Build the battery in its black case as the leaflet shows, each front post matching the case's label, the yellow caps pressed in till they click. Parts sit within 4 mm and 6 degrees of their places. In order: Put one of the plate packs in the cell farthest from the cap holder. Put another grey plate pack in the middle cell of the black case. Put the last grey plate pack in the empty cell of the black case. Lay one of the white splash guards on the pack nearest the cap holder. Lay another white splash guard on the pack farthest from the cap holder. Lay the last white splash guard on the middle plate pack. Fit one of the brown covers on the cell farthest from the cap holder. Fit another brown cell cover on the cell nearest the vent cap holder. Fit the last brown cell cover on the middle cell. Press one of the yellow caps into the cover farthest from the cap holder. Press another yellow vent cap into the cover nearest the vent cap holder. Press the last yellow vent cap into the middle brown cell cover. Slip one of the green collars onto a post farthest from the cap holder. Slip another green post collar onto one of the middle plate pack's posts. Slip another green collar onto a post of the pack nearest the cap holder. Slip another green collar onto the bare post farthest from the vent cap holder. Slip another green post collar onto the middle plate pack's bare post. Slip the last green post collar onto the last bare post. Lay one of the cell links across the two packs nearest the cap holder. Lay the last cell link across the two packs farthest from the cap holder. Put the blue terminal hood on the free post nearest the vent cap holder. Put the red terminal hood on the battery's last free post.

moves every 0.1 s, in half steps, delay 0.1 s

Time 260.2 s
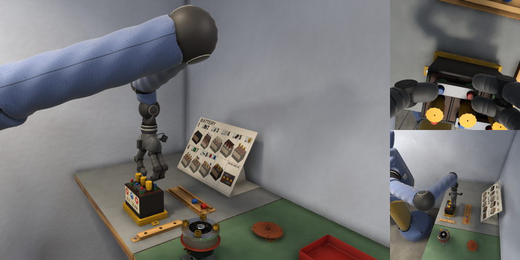C513 R457607512498600500568501427042t500467658i515531660m485533661e494486417

Rt500499500
Rt500501500
R497494500
R497480500
R497462500
R496462499m500500501
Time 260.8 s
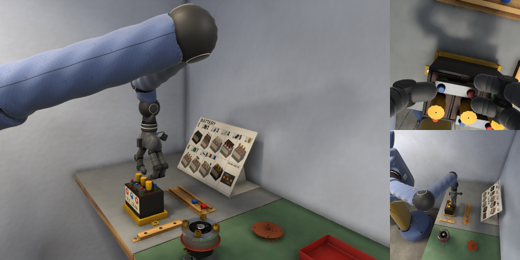C513 R457605512498600500568501427043t500466659i515532660m485531659e494485416

R496478499m500501501
hold
hold
hold
R503498500500510500500t500506500i500495500m500495500
